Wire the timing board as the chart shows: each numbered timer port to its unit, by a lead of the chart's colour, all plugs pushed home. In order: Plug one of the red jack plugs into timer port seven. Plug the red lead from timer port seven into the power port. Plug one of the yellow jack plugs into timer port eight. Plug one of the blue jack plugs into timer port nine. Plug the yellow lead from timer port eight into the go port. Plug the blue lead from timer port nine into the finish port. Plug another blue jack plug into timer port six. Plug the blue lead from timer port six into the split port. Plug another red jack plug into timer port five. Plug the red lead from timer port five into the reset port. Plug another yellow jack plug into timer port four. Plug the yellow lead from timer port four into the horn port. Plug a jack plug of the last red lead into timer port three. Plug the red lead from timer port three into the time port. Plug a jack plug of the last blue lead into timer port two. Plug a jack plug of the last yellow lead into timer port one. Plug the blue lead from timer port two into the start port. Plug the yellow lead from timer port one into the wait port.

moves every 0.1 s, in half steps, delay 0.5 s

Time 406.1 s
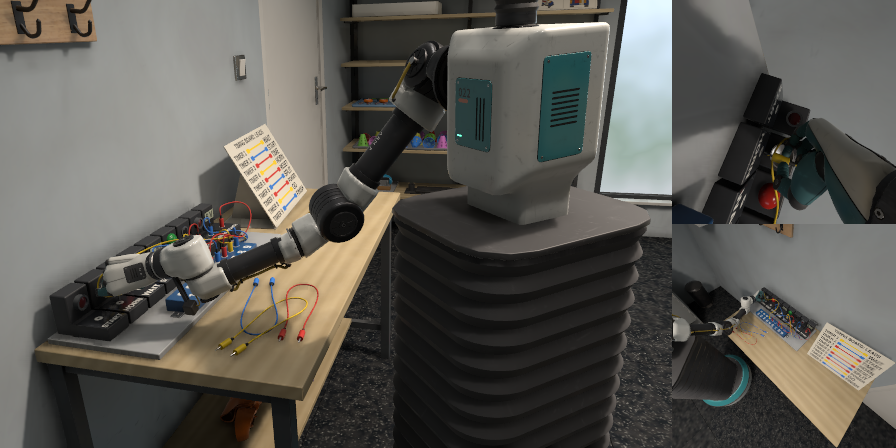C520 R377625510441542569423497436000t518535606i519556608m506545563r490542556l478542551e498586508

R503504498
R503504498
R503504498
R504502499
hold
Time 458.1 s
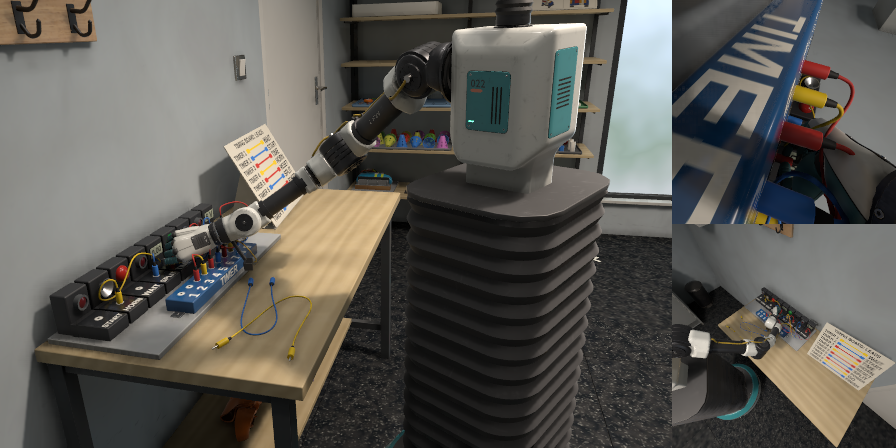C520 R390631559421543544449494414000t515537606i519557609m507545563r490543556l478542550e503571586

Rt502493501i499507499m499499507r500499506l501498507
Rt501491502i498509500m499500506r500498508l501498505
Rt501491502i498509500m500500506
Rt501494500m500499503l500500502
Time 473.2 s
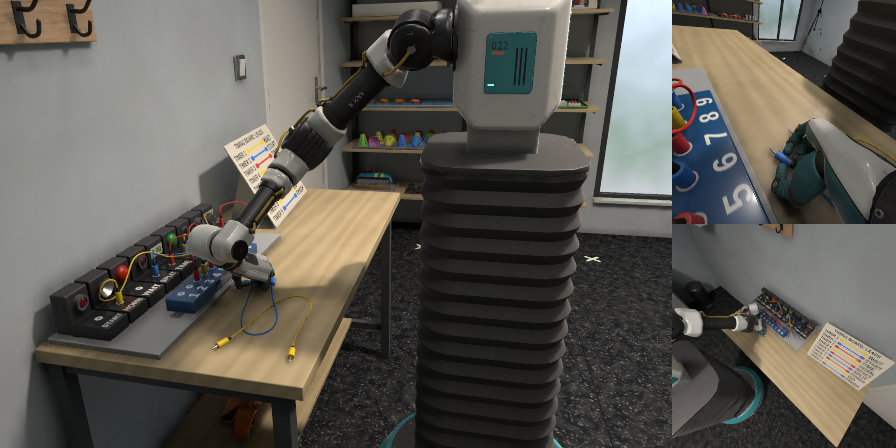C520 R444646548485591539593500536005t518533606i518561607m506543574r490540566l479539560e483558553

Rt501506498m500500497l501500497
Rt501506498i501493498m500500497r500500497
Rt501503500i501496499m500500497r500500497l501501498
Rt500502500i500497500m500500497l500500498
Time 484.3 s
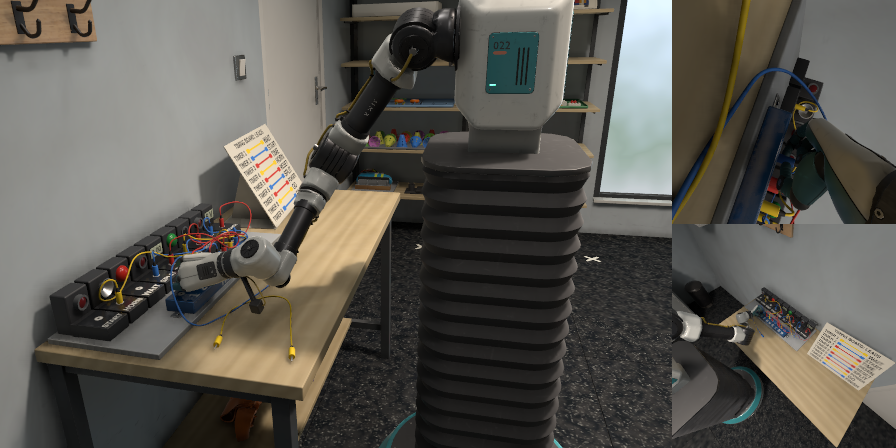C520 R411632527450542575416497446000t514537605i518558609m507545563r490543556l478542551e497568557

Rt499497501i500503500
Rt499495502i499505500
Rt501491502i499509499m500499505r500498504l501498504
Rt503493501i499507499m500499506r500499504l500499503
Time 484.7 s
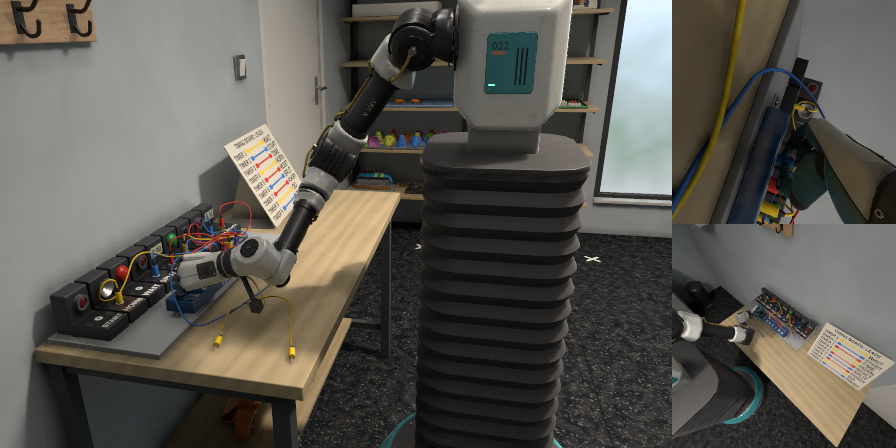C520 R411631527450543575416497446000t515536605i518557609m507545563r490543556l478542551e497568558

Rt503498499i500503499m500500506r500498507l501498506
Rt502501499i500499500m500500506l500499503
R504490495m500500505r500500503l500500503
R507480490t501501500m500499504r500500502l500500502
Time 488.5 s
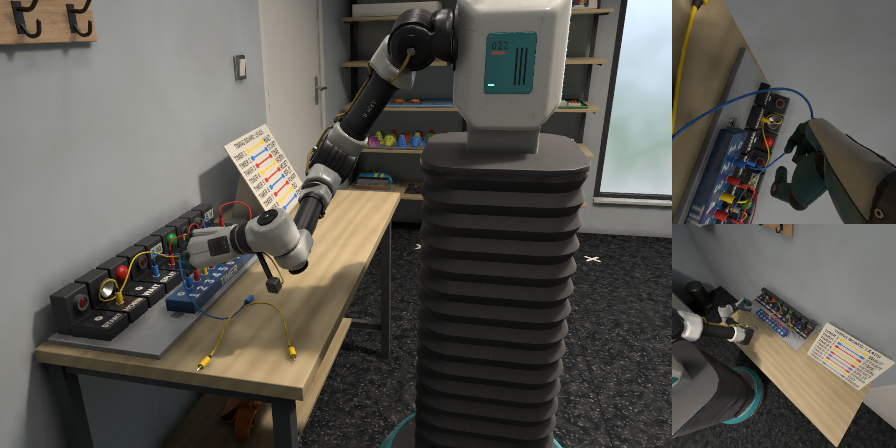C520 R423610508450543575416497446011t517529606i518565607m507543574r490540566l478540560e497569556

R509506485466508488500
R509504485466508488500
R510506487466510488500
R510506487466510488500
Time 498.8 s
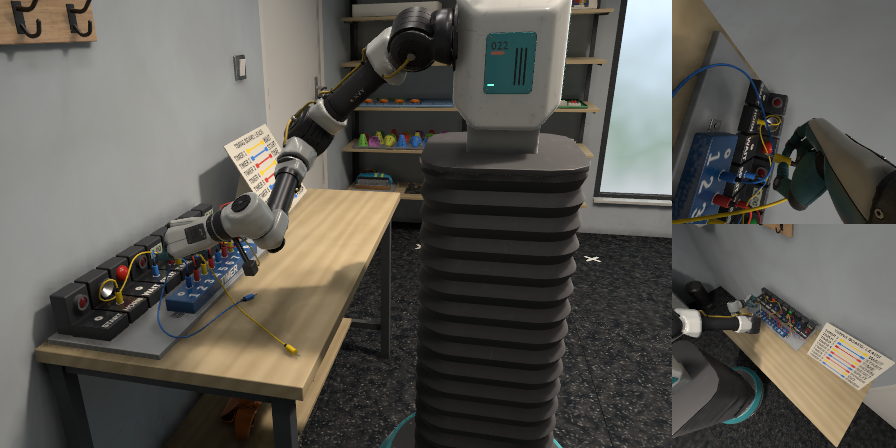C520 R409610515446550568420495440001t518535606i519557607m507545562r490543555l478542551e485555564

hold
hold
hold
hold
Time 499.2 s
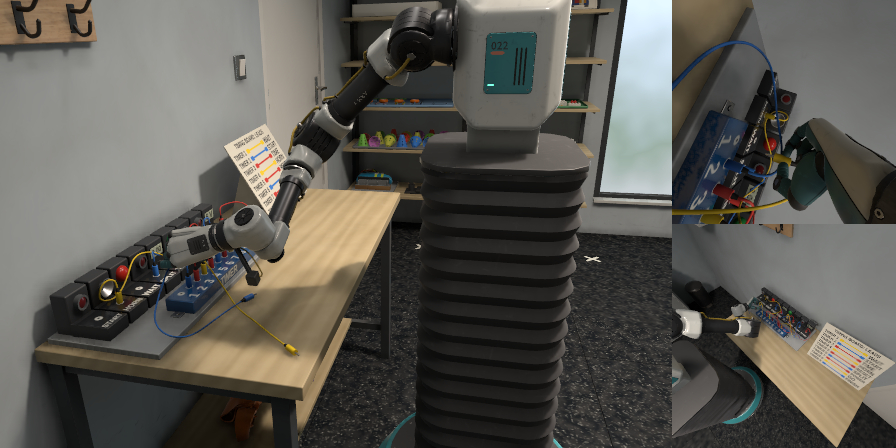C520 R408615519442542570423499437001t518535606i519557607m507545562r490543555l478542551e488558564

R499508498500500503500
R499520498496500505500
R499532496495500506500
R501536494493500508500
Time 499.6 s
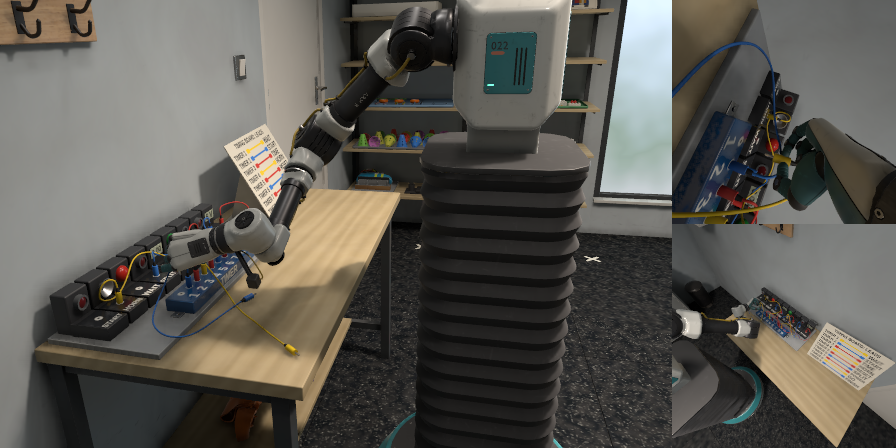C520 R408616519442542570423500436001t518535606i520557608m507545562r490543555l478542551e489558564

R502530496
R503518498
R502506499
hold
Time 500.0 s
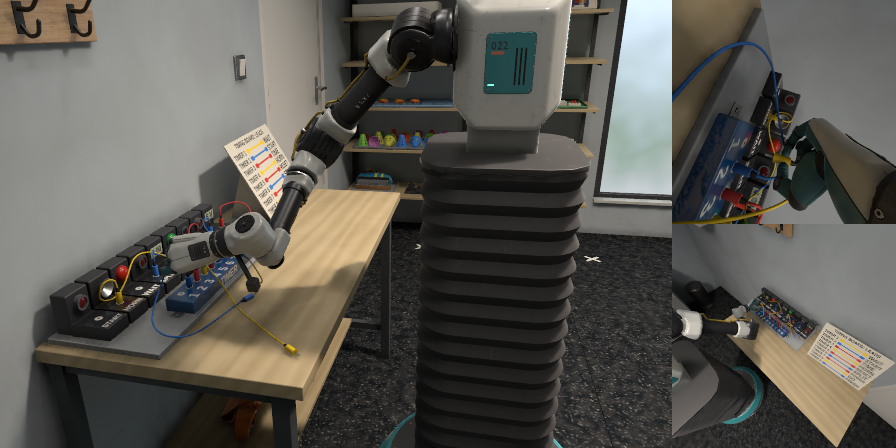C520 R407618519441542569423498436001t518535606i520557608m507545562r490543555l478542551e490561562

hold
hold
hold
R502498496
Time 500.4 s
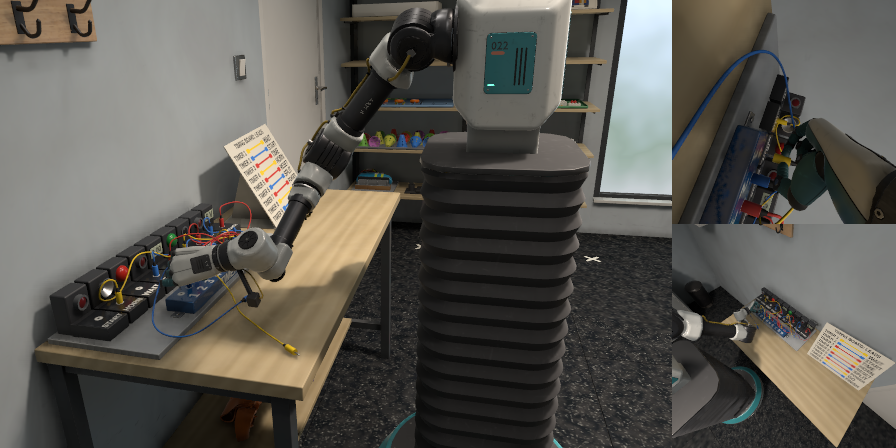C520 R407625518440542568423493437001t518535606i520557608m507545562r490543555l478542551e495566558

R502500496
R502504496
R502506499
R502508499
R503506498
R503504498
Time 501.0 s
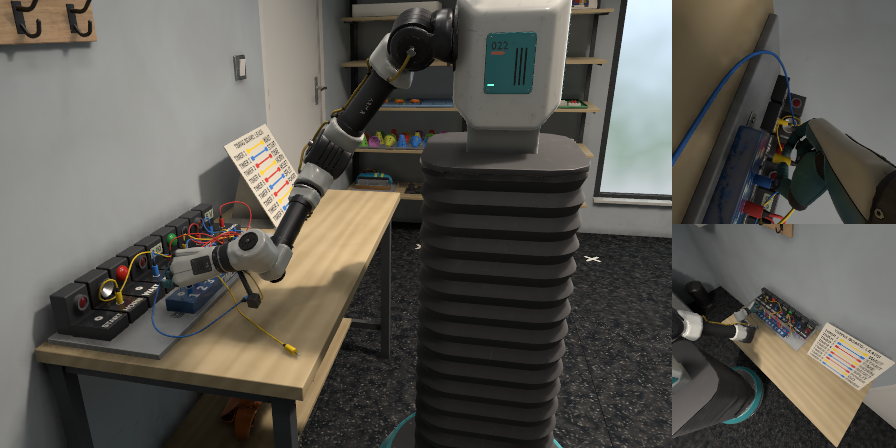C520 R407626518440542568423493436001t518535606i520557608m507545562r490543555l478542551e495566558

Rt502511495i501489494
Rt502513494i501487493
Rt502515492i502486491
Rt503517491i503484490
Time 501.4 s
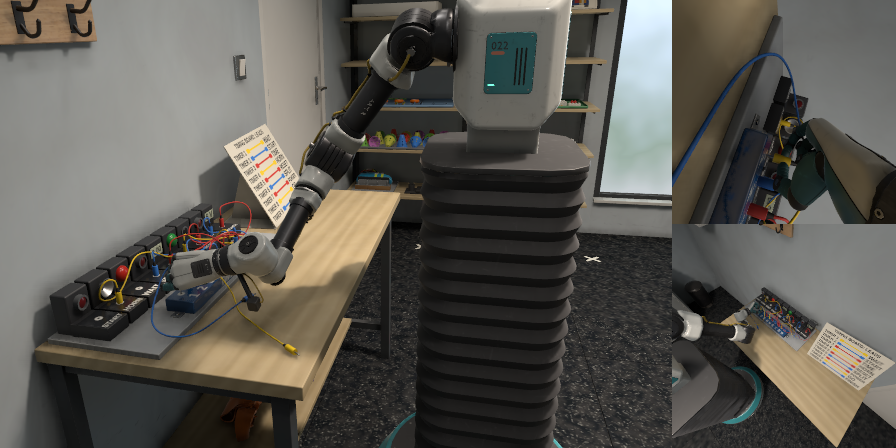C520 R407627518440542568423493436001t517535606i520557608m507545562r490543555l478542551e496568557

Rt503518489i502483488
Rt504519489i503482488
Rt504520488
R501502502t504521487i504480486
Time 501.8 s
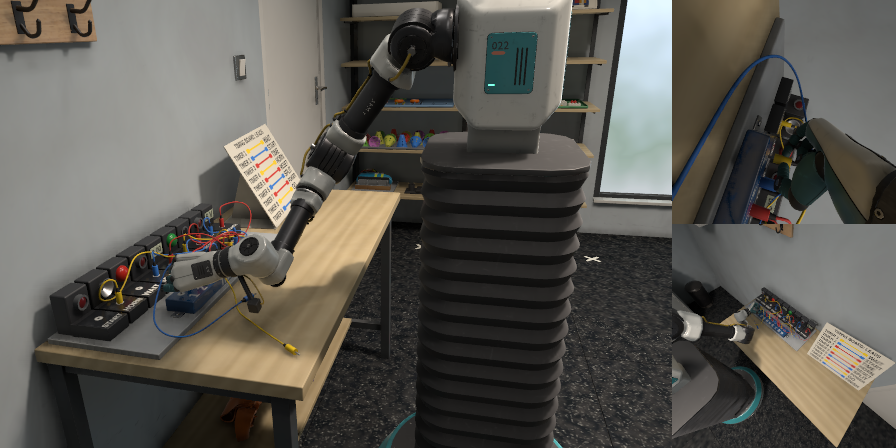C520 R408628518440542568423493436001t517535606i519556608m507545562r490543555l478542551e496568556

R504508502
R506514505t504521486
R508516507i504479485
R509522508
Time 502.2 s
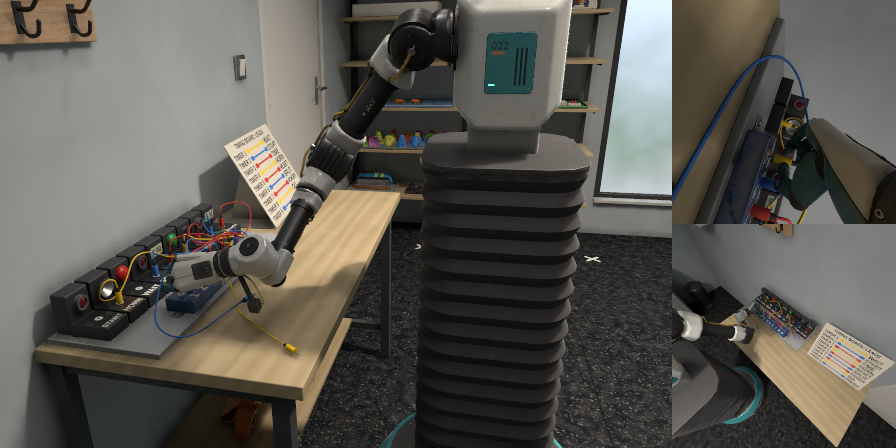C520 R408628518440542568423493436001t516535606i519556608m507545562r490543555l478542551e496568556

R509526508
R508522507
R508518507
hold
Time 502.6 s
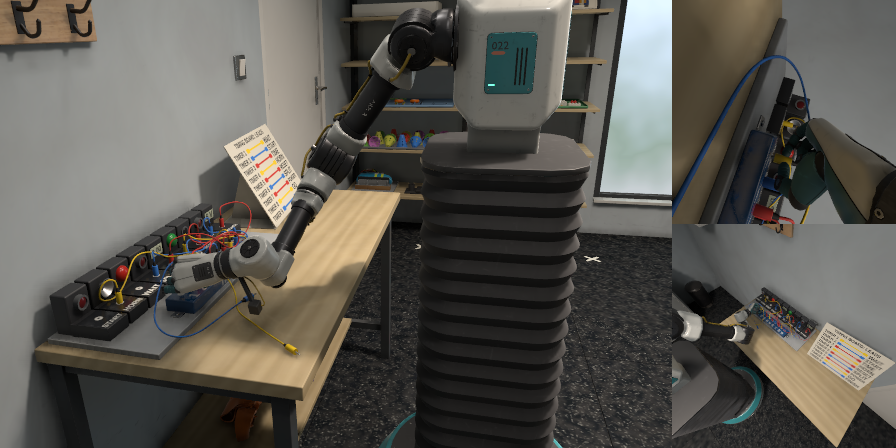C520 R408629518440542568423493436000t516536606i519557608m507545562r490543555l478542551e497569556

hold
R506510505502500499500
R505506504500500500500
R502502503
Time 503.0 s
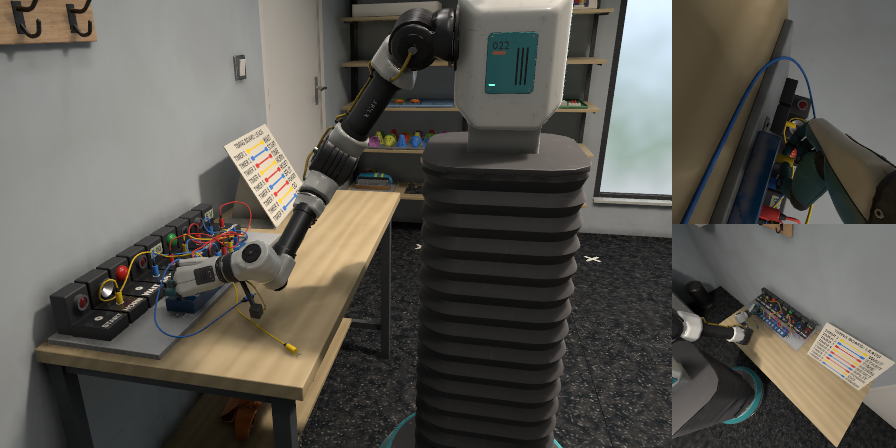C520 R408631518439542568423492436000t514537605i518557608m507545562r490543555l478542551e497570555

R501498502t505515492i504483490
R502498499t501506497i501494497
Rt499499499i500501500
Rt499497499i500503500
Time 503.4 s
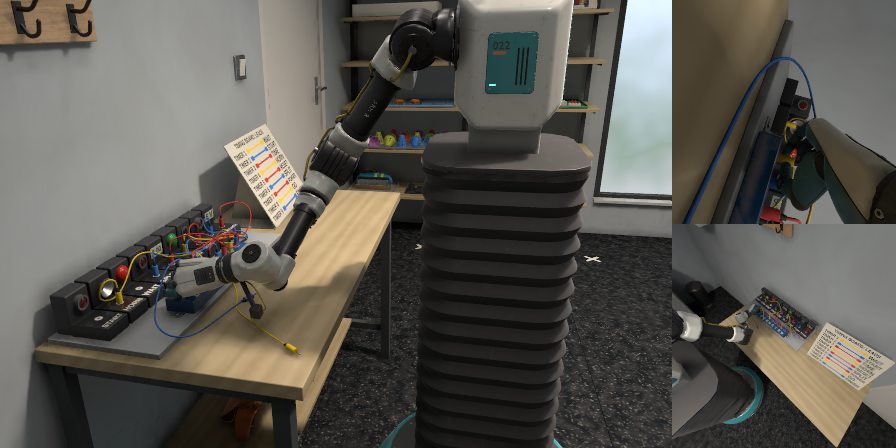C520 R408631518439542568423492436000t514537605i519557608m507545562r490543555l478542551e497570555

Rt500495500i500505500
Rt502492501i499508499m500499505r500498504l500498504
Rt503495501i499507499m500498507r500499503l500499503
Rt503498501i499503499m500499508r500498507l501498506
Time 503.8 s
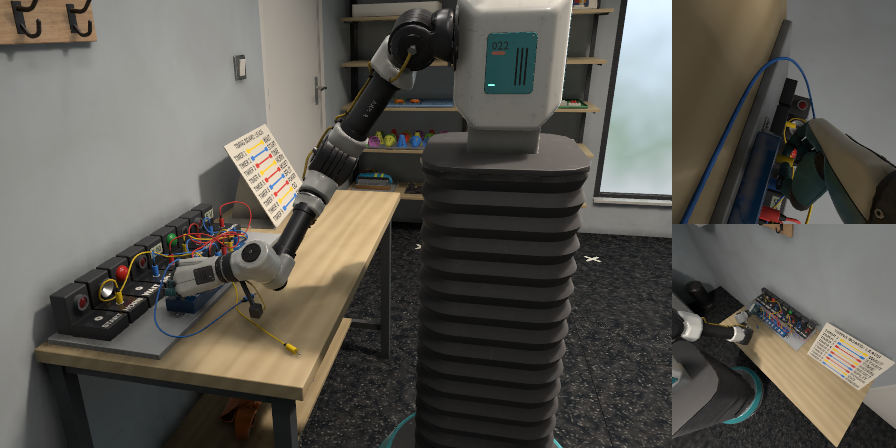C520 R408631518439542568423492436000t515536605i518557608m507545562r490543555l478542551e497569555

R502494499m500500506r500499504l500500503
R505488496m500500505l500500503
R507480492r500500502l500500502
R512466486
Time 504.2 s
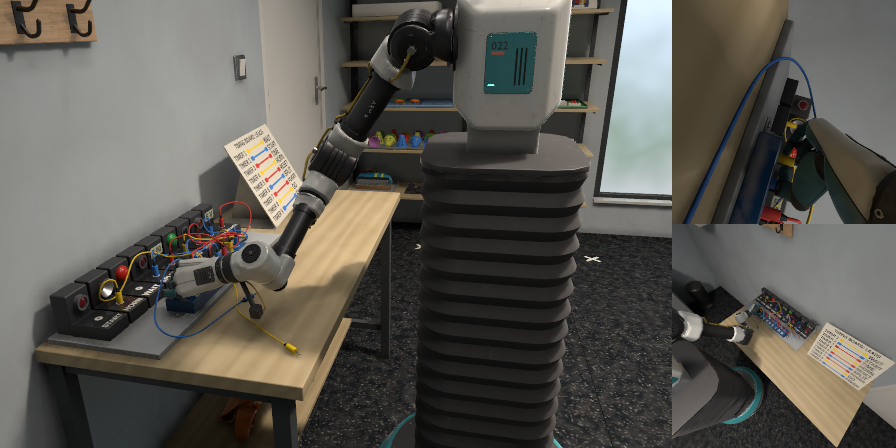C520 R408631518439542568423492436008t514530605i518563608m507545563r490543556l478541552e497569555

R517456482r500500502
R517456482r500500502l500500501
R512464486
R507478492
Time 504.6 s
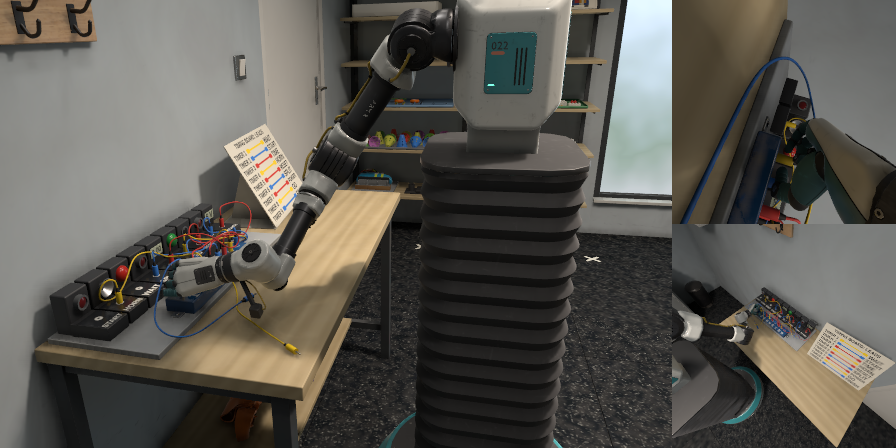C520 R408630518439542568423492436012t517528606i517566607m507543573r490541562l478540557e497569556

Rl501499501
Rr500500501
hold
R502494499
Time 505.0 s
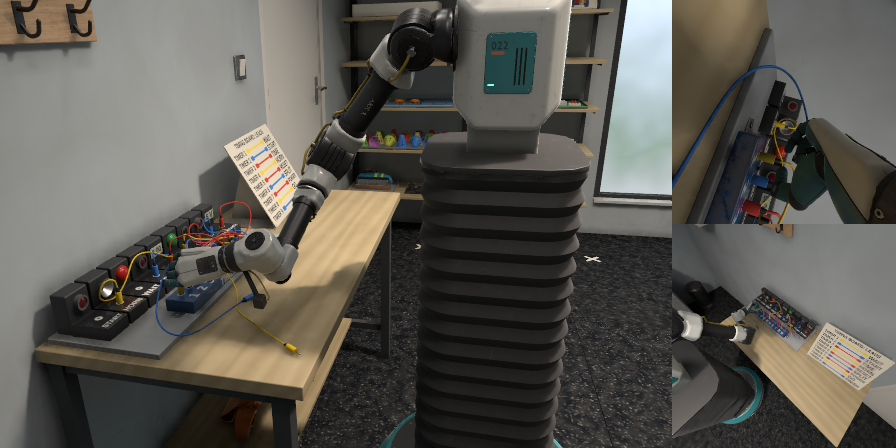C520 R411623515439542567423492436011t517528606i517566607m507543574r490541565l478540558e496567559

R502486496
R507476492
R517464479
R530458467
R542462453
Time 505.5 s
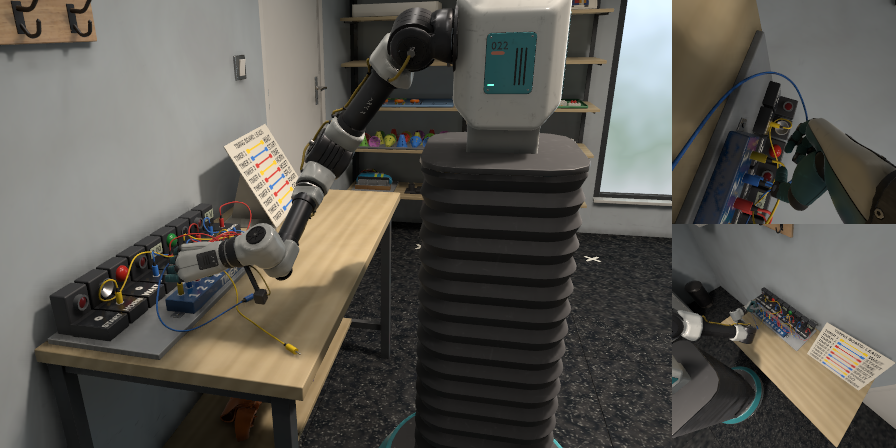C520 R412621514439542568423492436011t517529606i517566607m507543574r491541566l479539560e495566560

R548470448
R539478455
R525486471
R513492485
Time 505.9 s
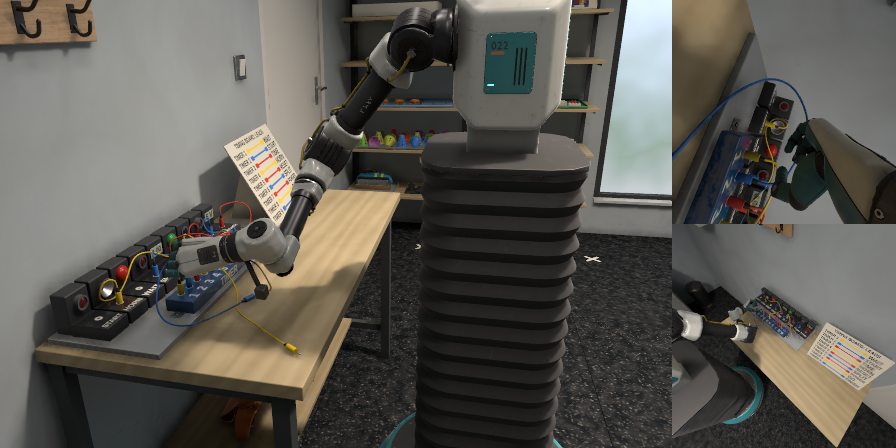C520 R414615511439542567423492436011t517529606i517566607m507543574r491541566l479539560e494565561

hold
hold
hold
R502496499503500498500
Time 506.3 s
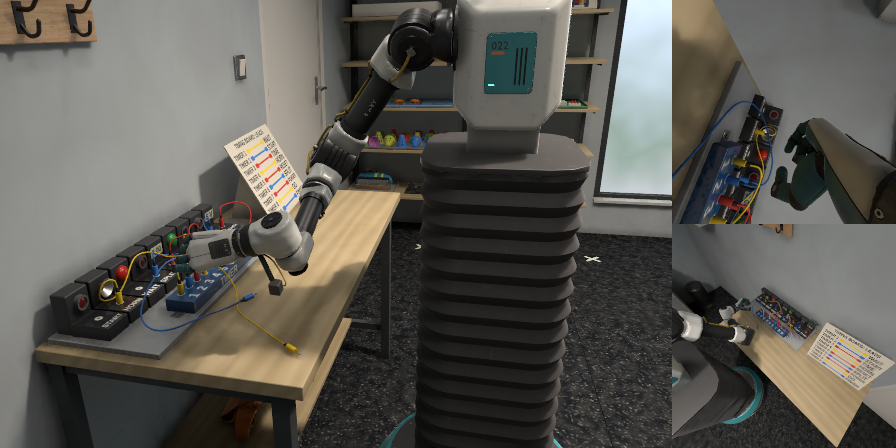C520 R422610503439542568423492436011t517529606i517566607m507543574r491541566l479539560e498569557

R503498500508502494500
R504498499511504489500
R504500499515504483500
R504500499520504477500
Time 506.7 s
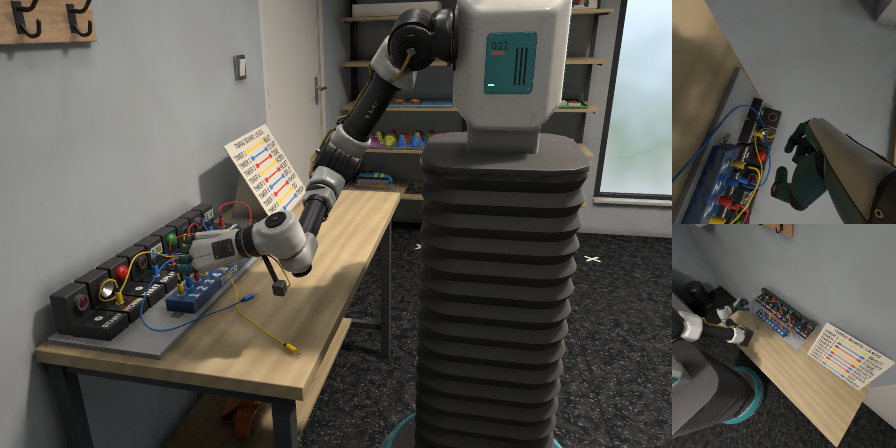C520 R423610501439542568423492436011t517529606i517566607m507543574r491541566l479539560e499570556

R506500501522506473500
R506500501522506470500
R506500501522506470500
R506500501521506471500
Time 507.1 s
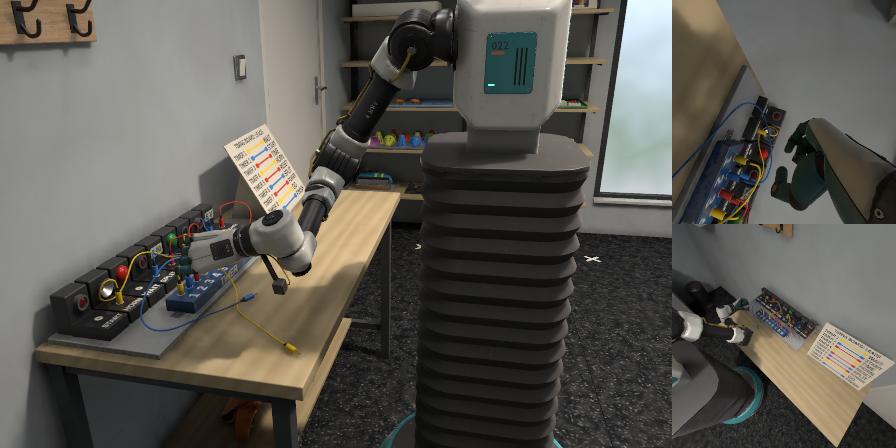C520 R424610501443541571422501437011t517529606i517566607m507543574r491541566l479539560e499570555

R507500500520504470500
R506500501518502468500
R506500501518502468500
R507500502516502468500
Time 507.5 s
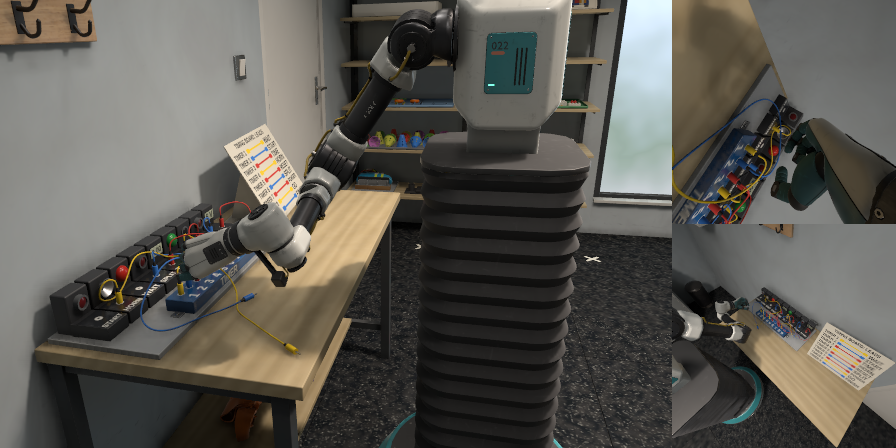C520 R425611502456539581423530444011t517529606i517566607m507543574r491541566l479539560e496571548

R507502502514500466500
R507500502513500467500
R507500502512500466500
R507500502510498464500
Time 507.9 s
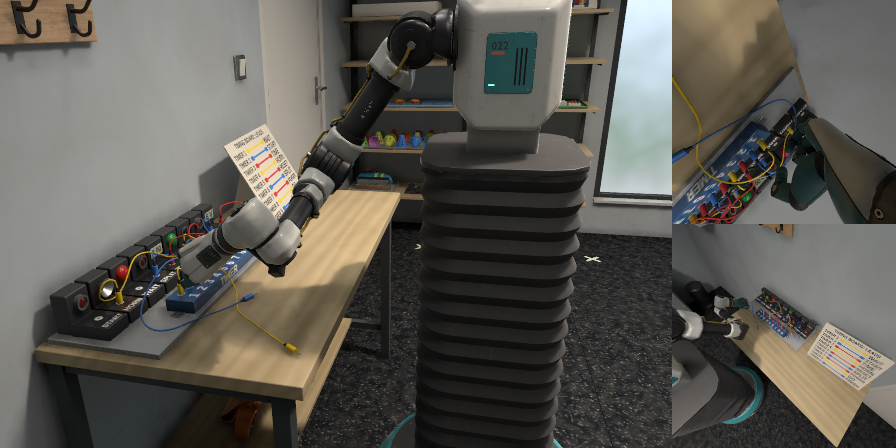C520 R426611503465536587430552451011t517529606i517566607m507543574r491541566l479539560e494570544

R507500502508498464500
R506500505506498465500
R506498505503496465500
R508498504503496465500
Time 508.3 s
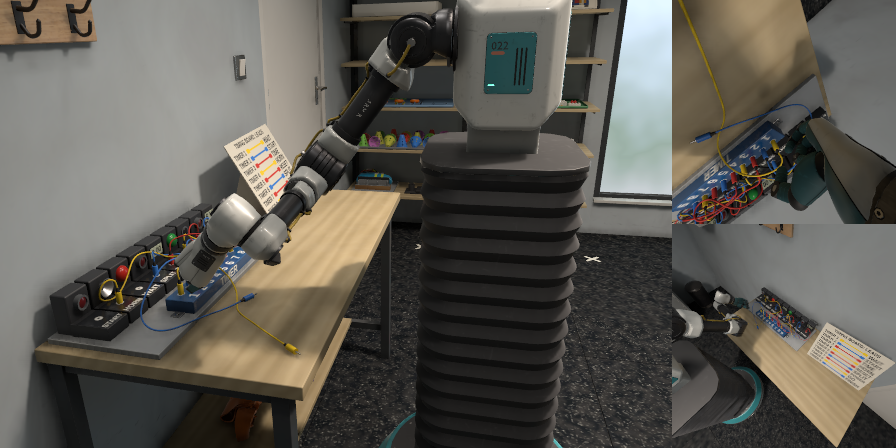C520 R428612504475534591448575458011t517529606i517566607m507543574r491541566l479539560e490569538

R507498502500496464500
R508500504498494464500
R508498504496494465500
R508498504495494464500
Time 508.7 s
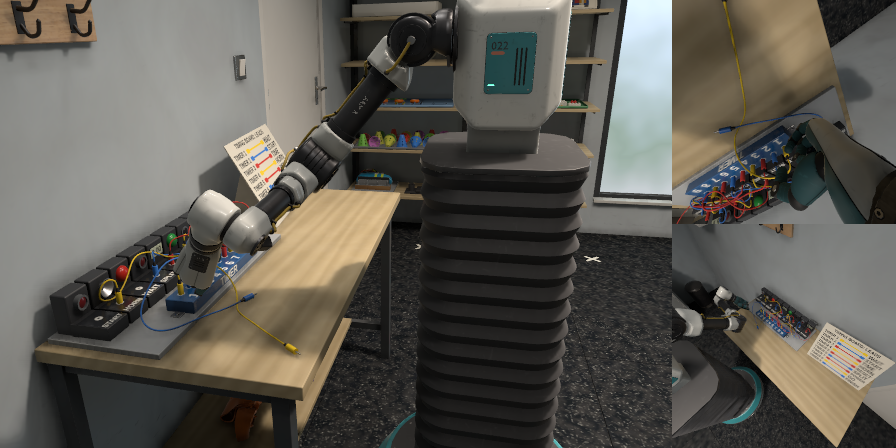C520 R429613505482535592472588462011t517529606i517566607m507543574r491541566l479539560e486566535

R506498505493494465500
R506498505492492466500
R506498505487492467500
R506498505486492468500
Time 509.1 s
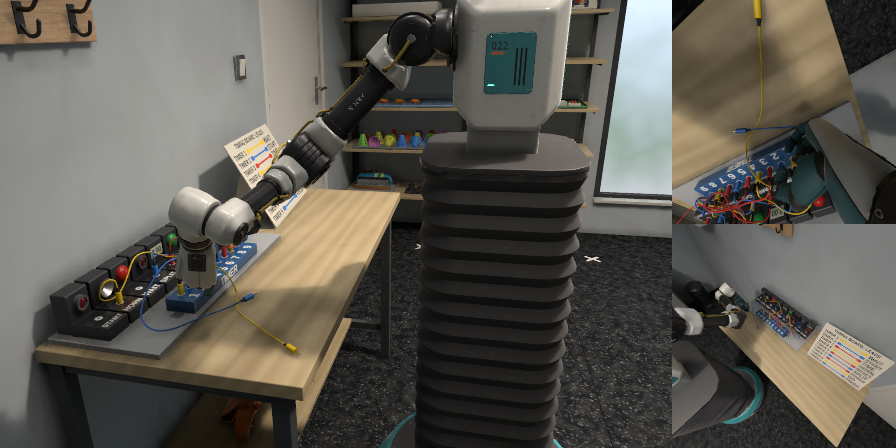C520 R431614506488539591498592460011t517529606i517566607m507543574r491541566l479539560e482562533

R508496507486492468500
R509496505483492468500
R506496505481492469500
R506498505480492470500
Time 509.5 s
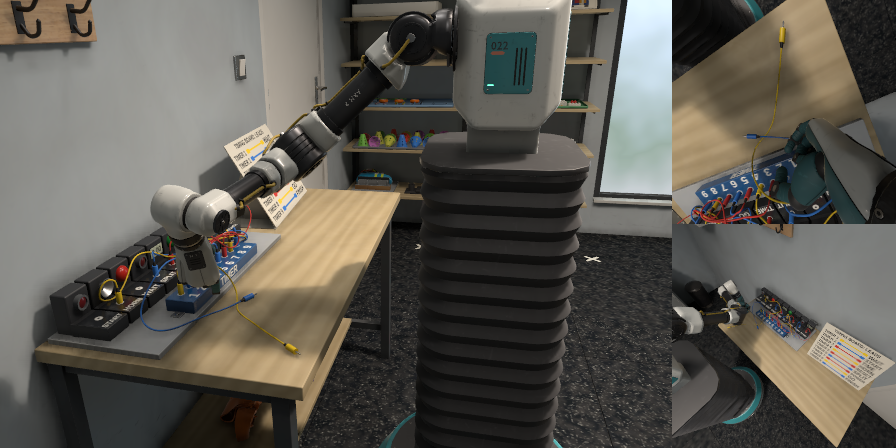C520 R432614506493546589521588457011t517529606i517566607m507543574r491541566l479539560e479559533

R506498505478492471500
R506496508478492474500
R507496510476492475500
R506496508473492475500
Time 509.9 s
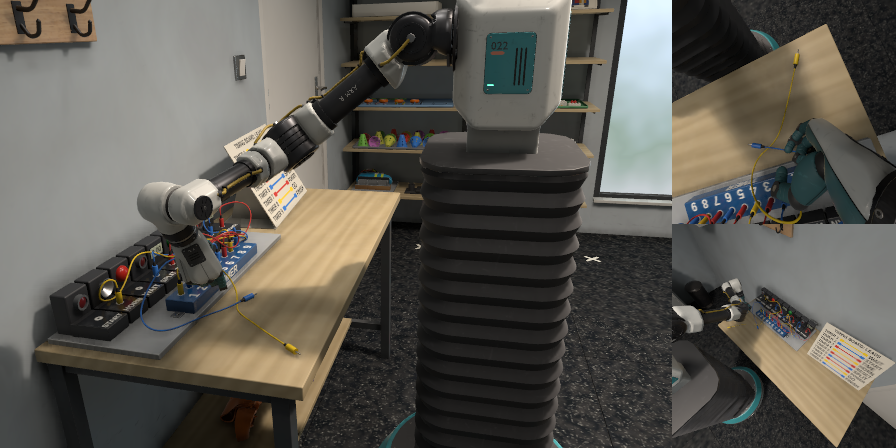C520 R433615507500557582544574449011t517529606i517566607m507543574r491541566l479539560e475554534

R508498507472492476500
R508496507471492479500
R507496510471492479500
R507496510470492480500
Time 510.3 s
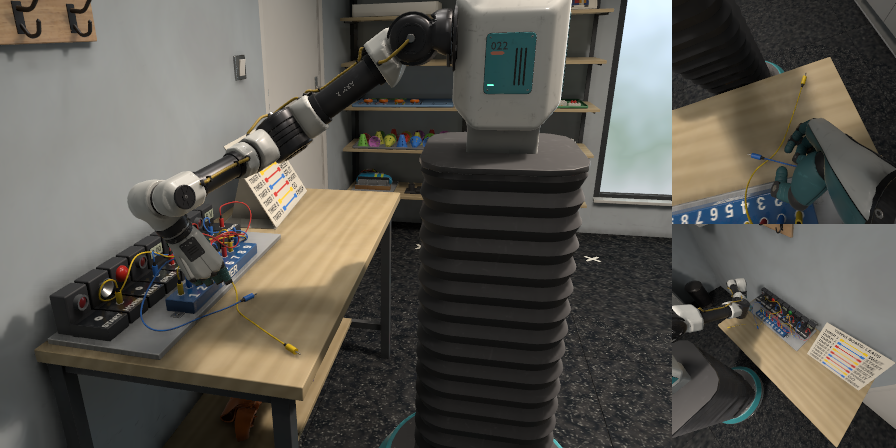C520 R435615508509570571562552441011t517529606i517566607m507543574r491541566l479539560e471548536

R509498508469492483500
R506498508472494486500
R506496505476494488500
R506496505483496491500
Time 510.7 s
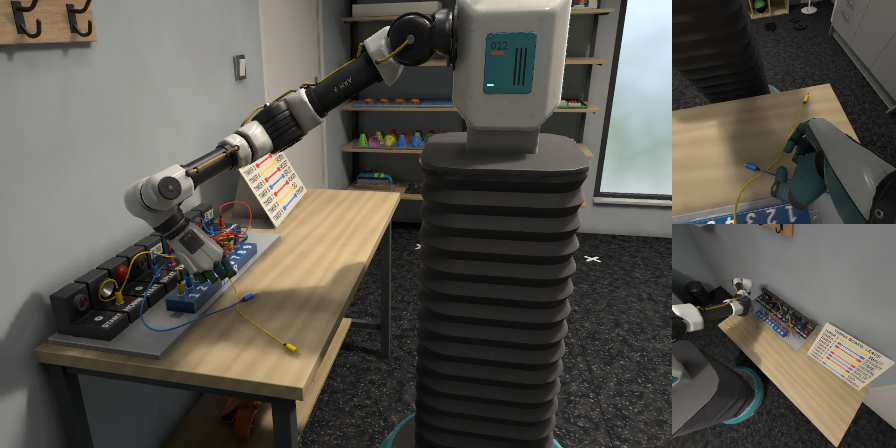C520 R436616509517581556573528438011t517529606i517566607m507543574r491541566l479539560e469544538

R505496504490498493500
hold
hold
hold
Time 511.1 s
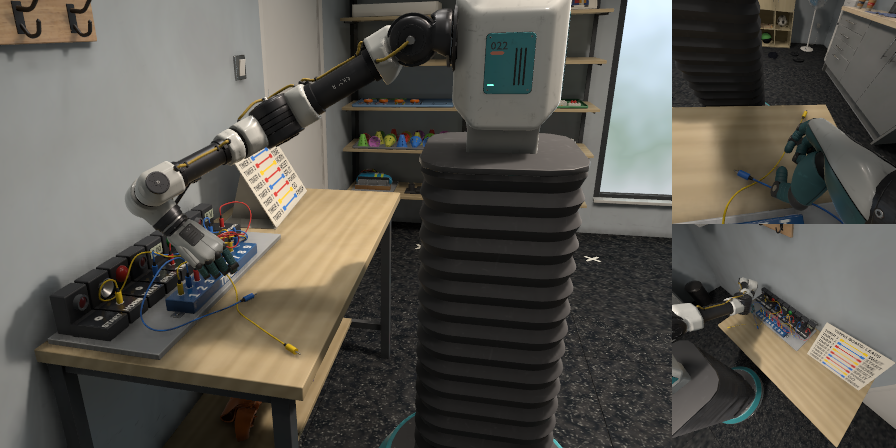C520 R437617510524589539578506438011t517529606i517566607m507543574r491541566l479539560e468542540

hold
hold
R507494502
hold
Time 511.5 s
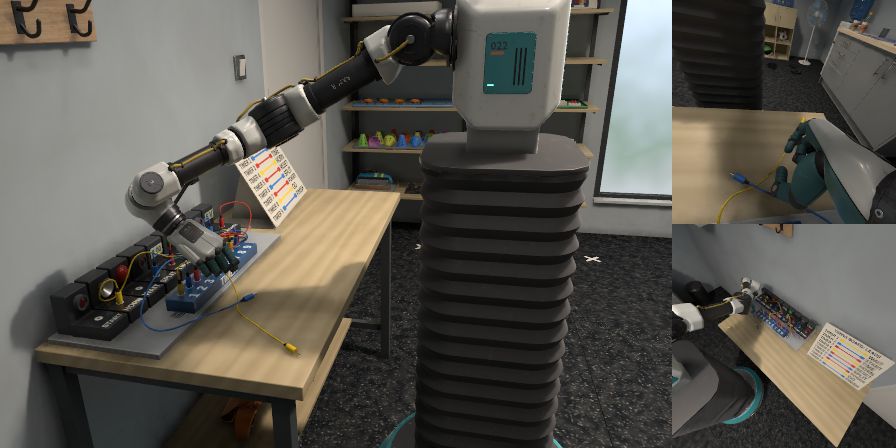C520 R437617510527590535579500439011t517529606i517566607m507543574r491541566l479539560e468543538

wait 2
R506494501498500501500
Re495500506
R503494500e492502509
Re490504513
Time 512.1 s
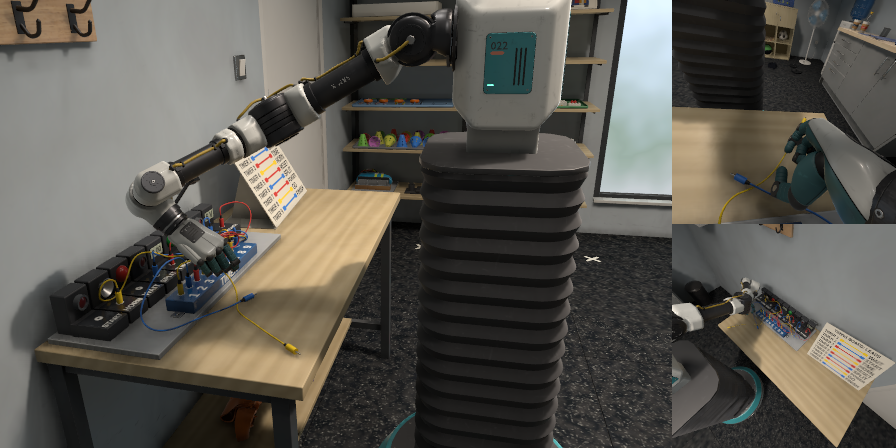C520 R437617511527590535579500439011t517529606i517566607m507543574r491541566l479539560e468542539

R503492500e485500517
Re484496515
Re484494512
Re485492507
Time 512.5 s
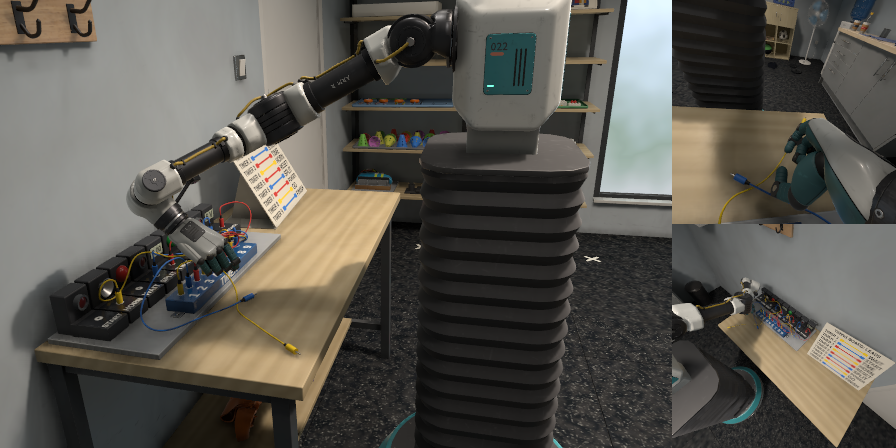C520 R438617511526590534579500439011t517529606i517566607m507543574r491541566l479539560e467542542

R504496499e487492503
R503496500e489492499
Re493498498
hold
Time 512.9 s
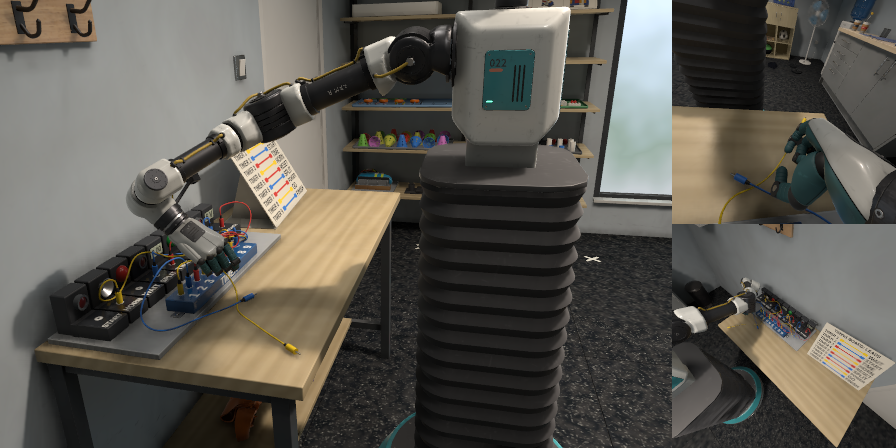C520 R438617511526590535579500439011t517529606i517566607m507543574r491541566l479539560e464540545

hold
hold
hold
hold
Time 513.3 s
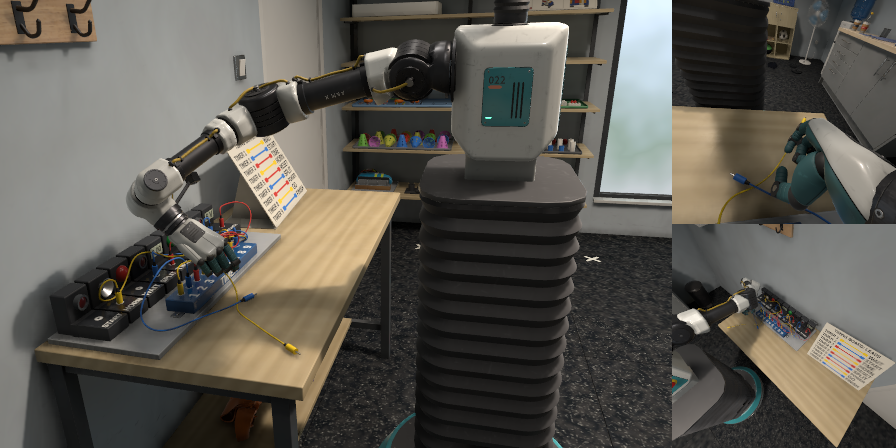C520 R437617510526590535579500439011t517529606i517566607m507543574r491541566l479539560e461537546

hold
B492500500
B480500500
B471500500
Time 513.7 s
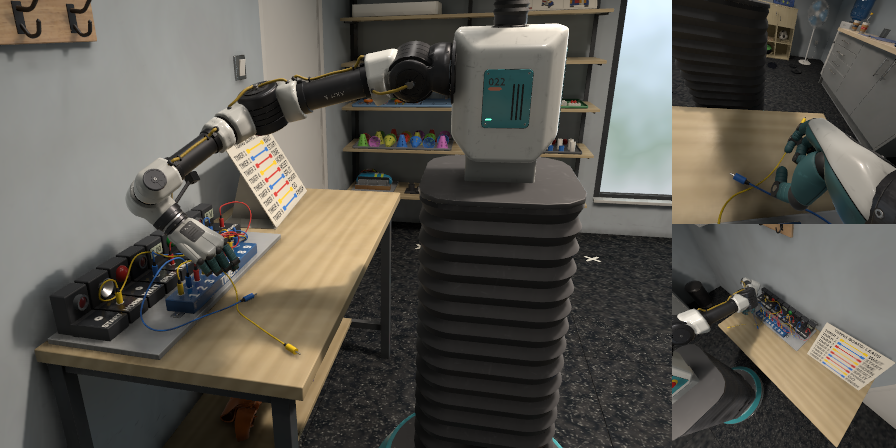C520 R438617510526590534579500439011t517529606i517566607m507543574r491541566l479539560e461536546

B473500500
B485500500
hold
hold
hold
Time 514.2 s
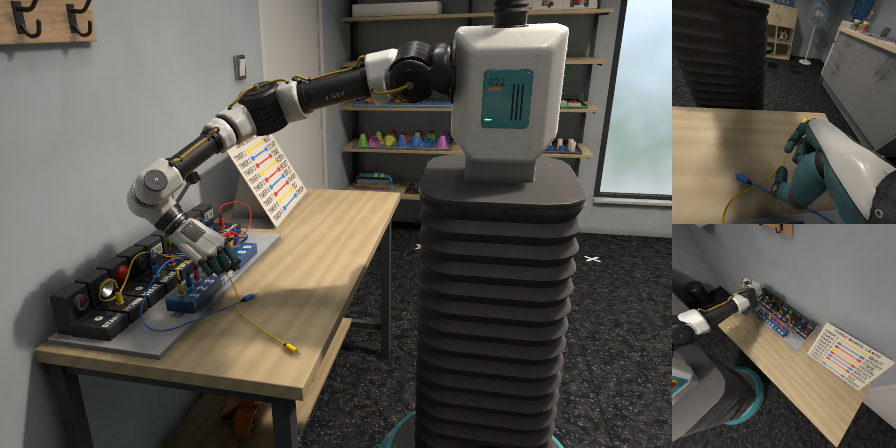C520 R438617514527590535579500439011t517529606i517566607m507543574r491541566l479539560e462536553

hold
hold
hold
hold
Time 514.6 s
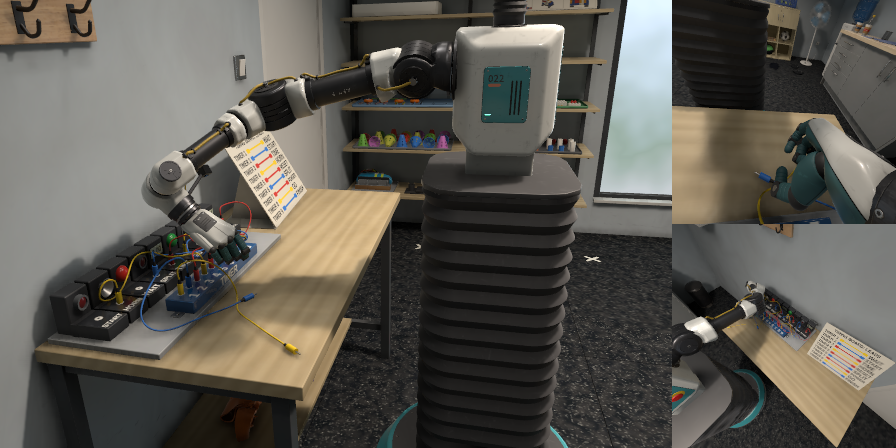C520 R441616523526590534579500439011t517529606i517566607m507543574r491541566l479539560e463537557

hold
hold
R504504499
R506516501
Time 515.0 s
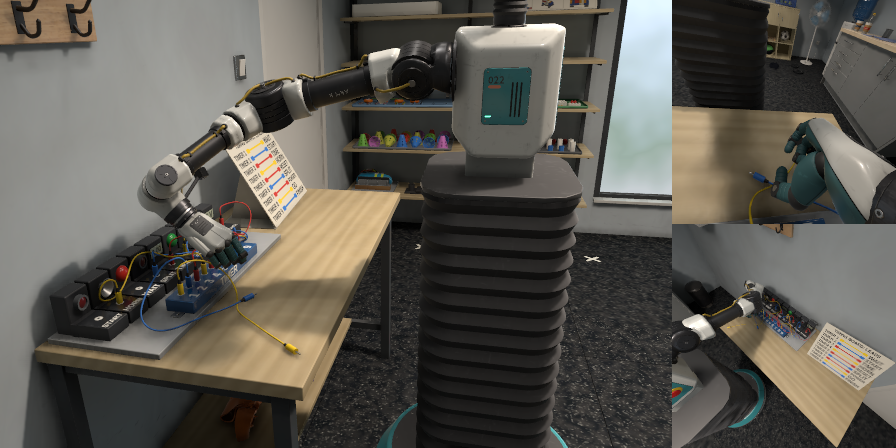C520 R440617520527590535579500439011t517529606i517566607m507543574r491541566l479539560e463536556

R506530501
R504540499
R504546499
R504542499
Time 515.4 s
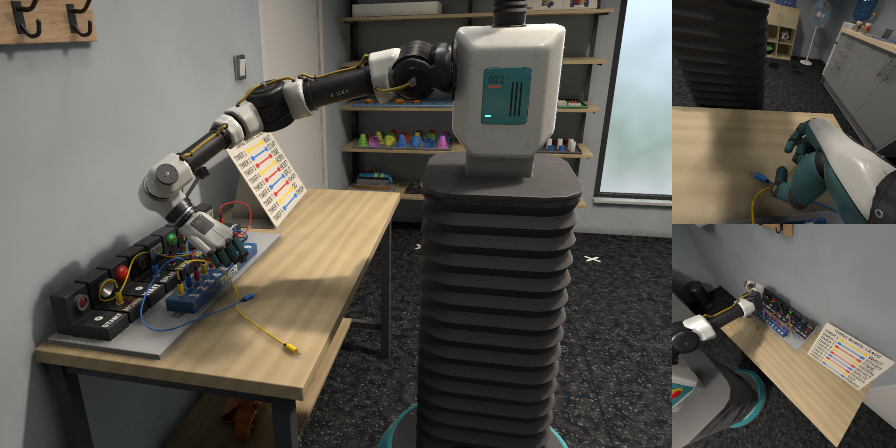C520 R440617521526590535579500439011t517529606i517566607m507543574r491541566l479539560e463536556

R506528498
R506514498500500500500
R503504500
hold
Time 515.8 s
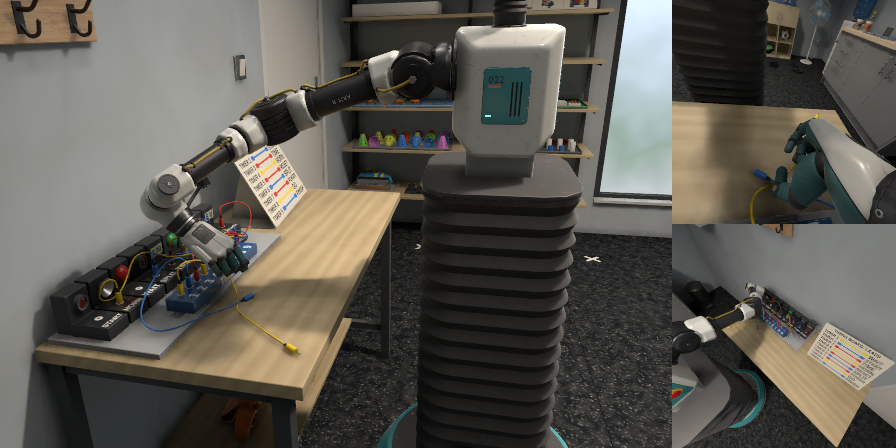C520 R440625521527590534579500439011t517529606i517566607m507543574r491541566l479539560e467549554

hold
hold
hold
hold
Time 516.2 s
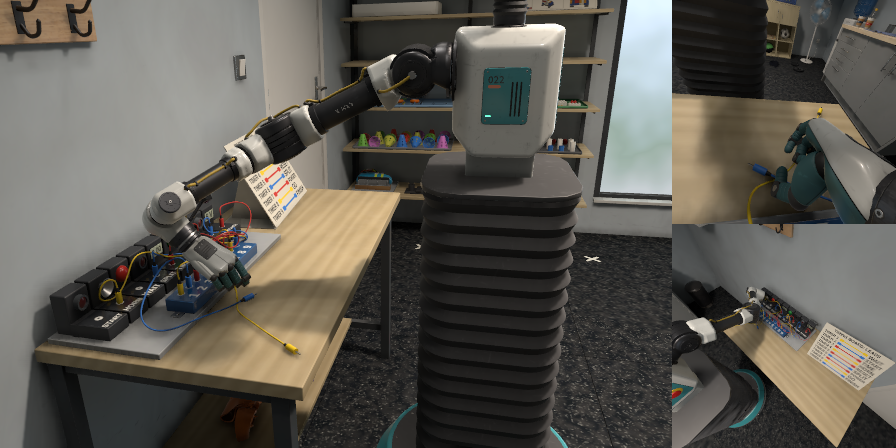C520 R440631520527590534579500439011t517529606i517566607m507543574r491541566l479539560e469555551

R502496503
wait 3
R509502505500502500500
R513512513498504501500
R517526522500506503500
